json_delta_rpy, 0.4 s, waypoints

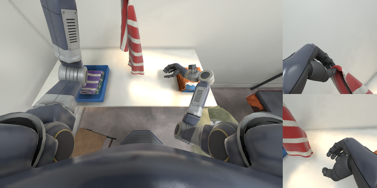R 523 -166 167, 6 78 -63, 100 -1 9, 32, tips 15 24 125, 21 70 125, 4 71 125, -13 71 122, -28 73 109. L 602 63 541, 59 -29 -75, -68 33 -66, 1, tips 17 -37 125, 21 -53 126, 4 -53 126, -13 -47 121, -28 -49 109. Base. Head 0 62. Camera 98 0 666, 47 0 -88, 0 -100 0

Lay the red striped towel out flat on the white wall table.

{"right": {"position": {"x": 5.8, "y": 9.5, "z": -1.1}, "rotation": {"roll": 0.5, "pitch": 0.5, "yaw": 3.8}, "grip": 0.34, "thumb": {"thumb_x": 0.0, "thumb_y": 0.6, "thumb_z": -0.8}, "index": {"index_x": 0.0, "index_y": -0.1, "index_z": 0.0}, "middle": {"middle_x": 0.0, "middle_y": 0.0, "middle_z": -0.4}, "ring": {"ring_x": 0.0, "ring_y": -0.1, "ring_z": 0.0}, "little": {"little_x": 0.0, "little_y": -0.2, "little_z": 0.0}}, "left": {"position": {"x": -8.4, "y": 0.4, "z": -0.5}, "rotation": {"roll": 0.8, "pitch": 1.1, "yaw": -8.8}, "grip": 0.00, "thumb": {"thumb_x": -0.2, "thumb_y": -19.3, "thumb_z": -7.3}, "index": {"index_x": -1.3, "index_y": 12.3, "index_z": -5.0}, "middle": {"middle_x": 0.2, "middle_y": 6.4, "middle_z": -3.6}, "ring": {"ring_x": 0.1, "ring_y": -0.7, "ring_z": 0.8}, "little": {"little_x": 0.1, "little_y": 0.0, "little_z": 0.0}}, "base": {"forward": 0.8, "left": 0.1, "turn_left": 0.0}}
